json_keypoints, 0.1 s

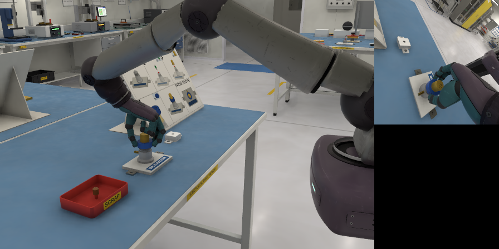R 585 -183 68, -1 -1 -100, -88 -47 1, 38, tips 15 20 124, 24 72 125, 5 72 126, -10 43 56, -22 42 51. Base. Camera 232 711 444, 24 -92 -32, -97 -25 -1
{"arm": {"points": [585.5, -182.7, 188.2, 610.2, -169.8, 68.0, 559.4, -196.9, 68.4], "thumb": [15.3, 19.6, 124.4], "index": [24.2, 72.5, 125.5], "middle": [5.4, 71.8, 125.6], "ring": [-10.1, 42.8, 56.0], "little": [-22.1, 42.1, 50.8]}, "base": [0.0, 0.0, 0.000]}

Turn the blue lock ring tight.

{"arm": {"points": [586.3, -182.1, 188.5, 610.4, -164.5, 68.3, 560.8, -201.3, 68.8], "thumb": [15.4, 16.6, 124.3], "index": [24.2, 75.6, 125.5], "middle": [5.5, 74.9, 125.6], "ring": [-10.6, 42.3, 55.7], "little": [-21.7, 42.1, 50.7]}}
